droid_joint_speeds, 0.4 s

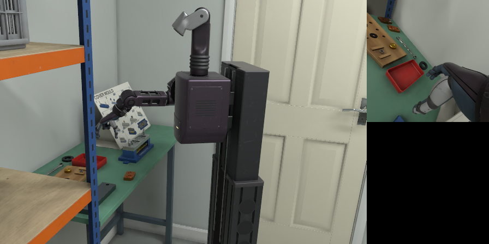R joints -42 62 37 125 49 -63 35, 358 -408 125, 1 1 -100, 97 -25 1, 70, tips 13 -2 105, 20 81 106, 5 81 105, -8 34 56, -18 33 50. Torso joints 691. Base. Camera 345 1118 663, -21 -93 -30, -98 21 4

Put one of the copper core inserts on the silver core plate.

[-0.01, -0.01, 0.01, 0.00, 0.00, 0.00, -0.01, 0.12, 0.000, 0.000, 0.000, 0.000, 0.000, 0.000, 0.000, 0.000, 0.000, 0.000, 0.000, 0.000, 0.000, 0.000, 0.000, 0.000, 0.083, 0.036, 0.520]
